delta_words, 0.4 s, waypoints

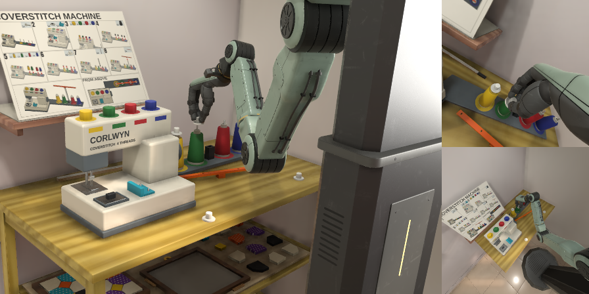R -44 417 1577, -9 99 5, -62 -9 78, 7, tips 19 41 148, 31 66 150, 8 68 150, -13 51 68. Base. Camera 615, 2 31 95, 100 -6 0

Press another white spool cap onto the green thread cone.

R left 7 down 7 away 56 tipaway 2 cw 3 tipright 1 close 7t501512496i498493498m500494498r500499500 B500500500
